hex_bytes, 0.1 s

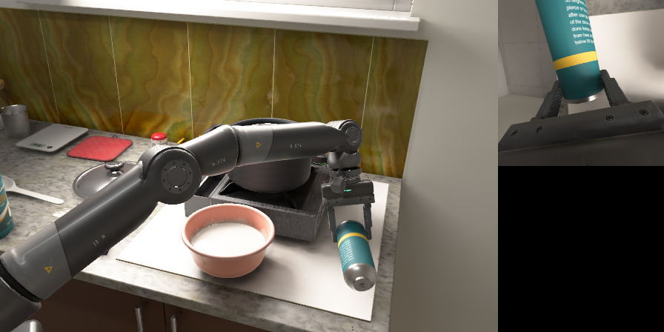R 239 613 845, 13 92 -37, -98 16 6, 64. Camera 1568, 1 46 89, 100 -1 0

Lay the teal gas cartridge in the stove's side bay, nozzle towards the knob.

8177F67BB80080080081F
